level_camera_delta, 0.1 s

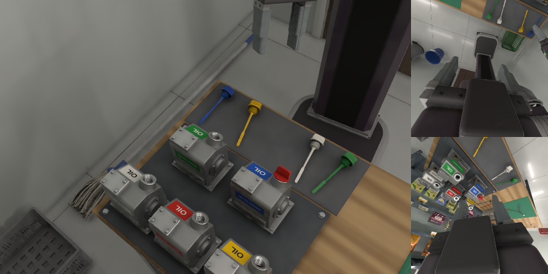R 74 495 502, -12 91 -40, 91 26 31, 56. L 317 335 492, 0 100 0, -85 0 52, 94. Camera 771, -8 84 54, 100 10 0

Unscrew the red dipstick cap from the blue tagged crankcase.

R507527453503482517494 L500500499500500500500
